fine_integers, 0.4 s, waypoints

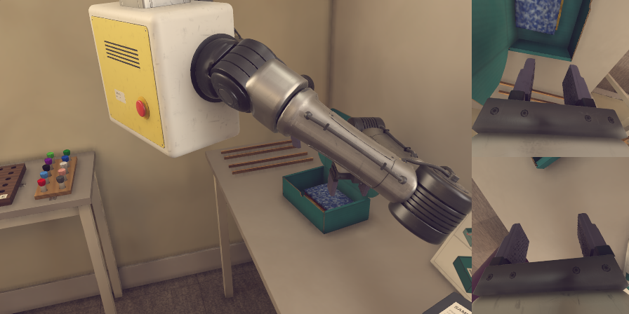R 351 -237 1002, 3 24 -97, 83 -55 -11, 73. L 485 42 1002, -1 -14 -99, -97 26 -3, 43. Base. Camera -431 -817 1565, 54 72 -44, 78 -62 -6
35053,-23729,100220,-25926,-13770,-2117,7261,48496,4246,100190,18573,-24172,1636,4278,0,0,0

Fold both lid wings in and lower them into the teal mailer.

45893,-23462,105042,-24081,-16323,-2303,3761,54988,8242,105127,17855,-23094,1443,3394,0,0,0
